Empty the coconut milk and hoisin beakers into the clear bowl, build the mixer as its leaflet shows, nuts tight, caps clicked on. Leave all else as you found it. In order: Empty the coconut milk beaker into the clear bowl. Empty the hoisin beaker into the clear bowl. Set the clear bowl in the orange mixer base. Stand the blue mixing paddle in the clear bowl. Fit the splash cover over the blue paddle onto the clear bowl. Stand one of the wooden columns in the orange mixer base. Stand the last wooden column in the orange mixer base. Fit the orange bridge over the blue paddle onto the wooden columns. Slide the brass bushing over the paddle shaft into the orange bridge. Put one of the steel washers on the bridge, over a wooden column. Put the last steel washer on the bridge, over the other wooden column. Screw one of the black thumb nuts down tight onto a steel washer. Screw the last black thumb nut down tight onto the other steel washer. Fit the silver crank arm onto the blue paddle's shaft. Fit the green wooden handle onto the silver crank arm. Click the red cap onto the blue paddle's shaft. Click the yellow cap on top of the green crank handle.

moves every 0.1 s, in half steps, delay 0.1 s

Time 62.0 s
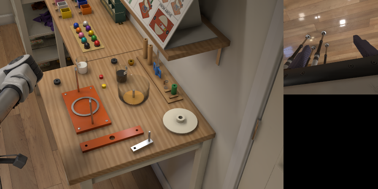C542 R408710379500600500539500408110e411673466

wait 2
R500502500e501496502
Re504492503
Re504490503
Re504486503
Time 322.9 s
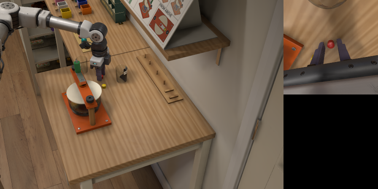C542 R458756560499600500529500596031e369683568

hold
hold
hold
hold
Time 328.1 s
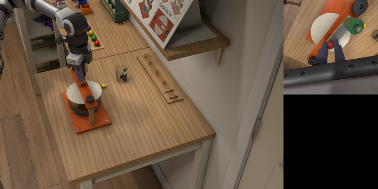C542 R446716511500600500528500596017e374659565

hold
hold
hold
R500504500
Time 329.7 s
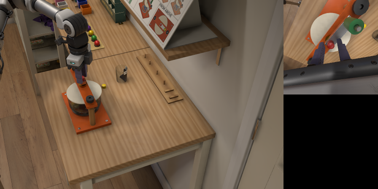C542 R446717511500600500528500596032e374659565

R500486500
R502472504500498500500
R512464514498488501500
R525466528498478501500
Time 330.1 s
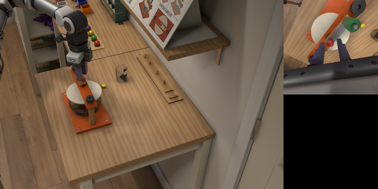C542 R446714511500600500527500596032e373658565

R532484542500474500500
R533512553502472499500
R530546561500474500500
R528572566500476500500
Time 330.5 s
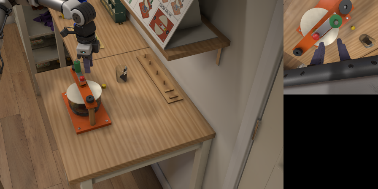C542 R453713520500600500508500600032e374656564

R526584572502478499500
R524586571502476499500
R524586571502474499500e503550510
R524586566502472499500
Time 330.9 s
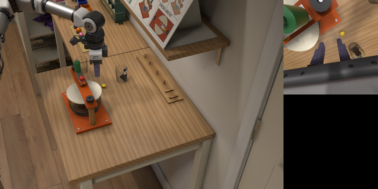C542 R458730535499600499491500600032e374664566

R517582549501478497500
R511572532501486497500
R505552515
R502534504500498500500
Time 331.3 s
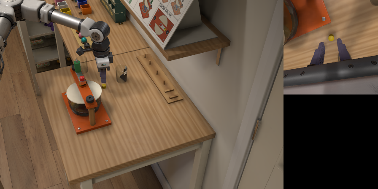C542 R462746544500600499477501597032e375673567

R500516500
hold
hold
R500506500
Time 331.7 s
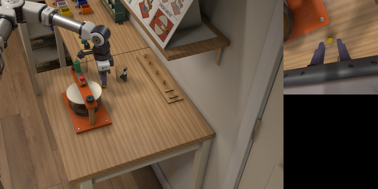C542 R462749544500600499477501597032e376675568

R500514500
R499526498
R499530498
R499526498
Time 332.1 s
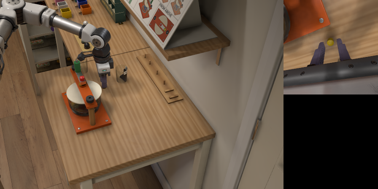C542 R462753544500600499477501597032e376677568

R500516500
R500508500
hold
hold
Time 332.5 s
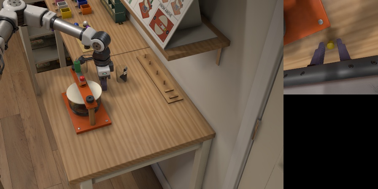C542 R462756544500600499477501597032e376679568

R500500500500500500468
hold
R500502500
hold
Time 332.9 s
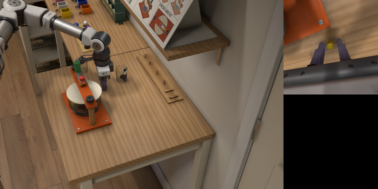C542 R462756544500600499477501597026e376679568

hold
hold
hold
hold
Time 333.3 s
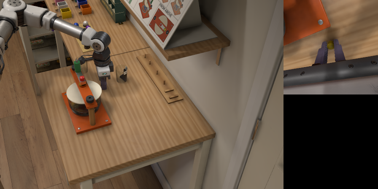C542 R462756544500600499477501597017e376679568

R500486500
R500468500
R496440497
R491416495
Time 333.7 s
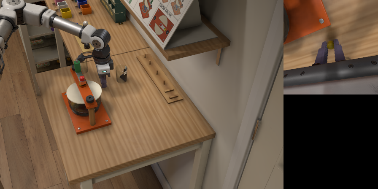C542 R462752544500600499477501597017e376677568

R480400490
R465394484498500501500
R457394481497502499500
R455396480e452458488
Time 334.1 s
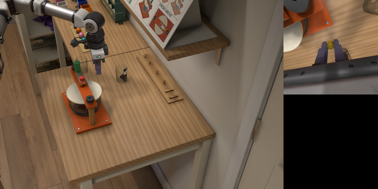C542 R456731542501600499477501597017e370667567

R455396480496502500500
R454398478
R451412468
R452430457496502502500
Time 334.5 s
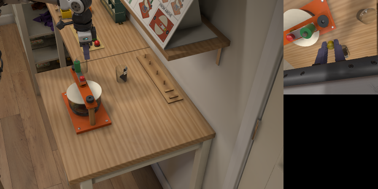C542 R446709538501600498478502597017e360658564

R458456447496502500500
R466480443
R477498458
R488504475
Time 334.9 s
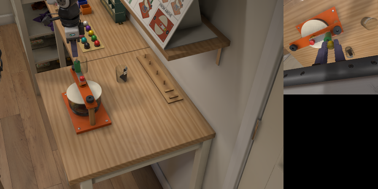C542 R438701527502600496479504598017e353653561

R495506489
hold
hold
hold
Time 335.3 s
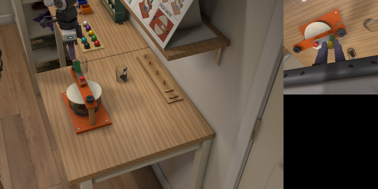C542 R437702525501600496479504598017e352652561

R508502503
R513506505
R515506504
R513506505
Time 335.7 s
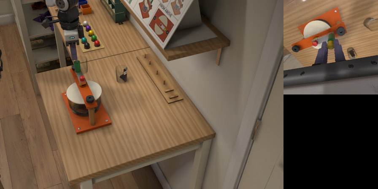C542 R438703525501600496479504598017e354653561

R508506503
R503508501
R500512500
R499514498
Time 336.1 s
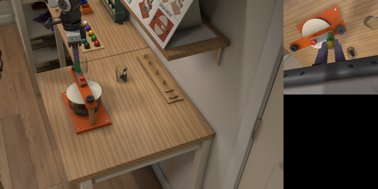C542 R440704526501600496479504598017e355653561

R501512497
R502510495
R503508492503500501500
R503506492
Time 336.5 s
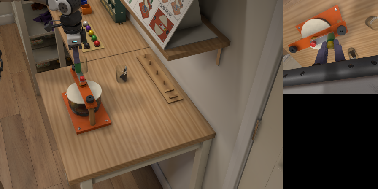C542 R440707525501600496479504598017e356654562

R503506492
R501510493500500500500
R502512495
R503514492
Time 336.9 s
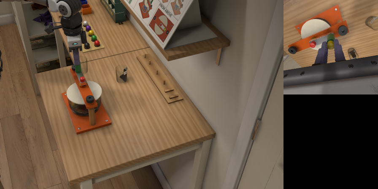C542 R440708524501600498478502598017e357653562

hold
R503510492
R502506495
R501502497
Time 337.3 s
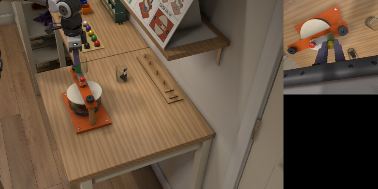C542 R440708524501600498478502598017e358653562

R500496500
R500492500
hold
R500496500500500500500
